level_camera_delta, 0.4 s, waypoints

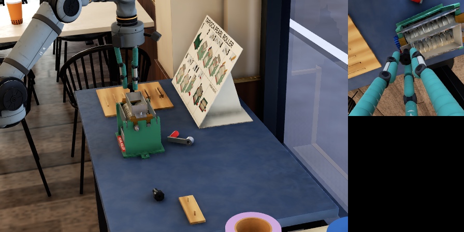R -161 701 1714, 0 100 0, 57 0 -82, 26. Base. Camera 880, -2 43 90, 100 4 0

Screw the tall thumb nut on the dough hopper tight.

R500501500500488500510 B500500500
